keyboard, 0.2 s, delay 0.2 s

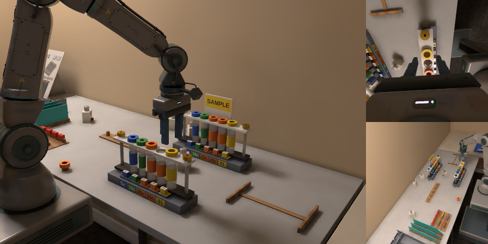R -25 379 940, 0 100 0, -63 0 -78, 48. Base. Camera 582, 1 33 94, 100 -2 0

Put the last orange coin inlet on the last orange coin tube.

B -37 0 -0.9
